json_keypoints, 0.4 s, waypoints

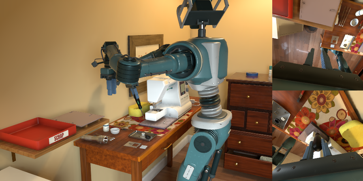R 518 -177 950, -27 -17 -95, 82 -56 -13, 25. L 357 328 1098, 0 0 -100, -1 -100 0, 23. Base. Camera -393 1389 1382, 49 -85 -21, -87 -50 -2
{"right": {"points": [550.2, -156.4, 1063.3, 499.1, -164.6, 952.7, 536.1, -189.9, 946.7]}, "left": {"points": [356.6, 328.3, 1218.0, 356.7, 306.8, 1097.9, 357.0, 350.1, 1098.0]}, "base": [0.0, 0.0, 0.000]}

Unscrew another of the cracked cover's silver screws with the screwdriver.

{"right": {"points": [548.1, -157.2, 1057.0, 507.3, -172.4, 944.7, 523.9, -183.7, 942.0]}, "left": {"points": [356.3, 328.1, 1218.0, 356.5, 306.6, 1098.0, 356.8, 349.9, 1098.0]}}
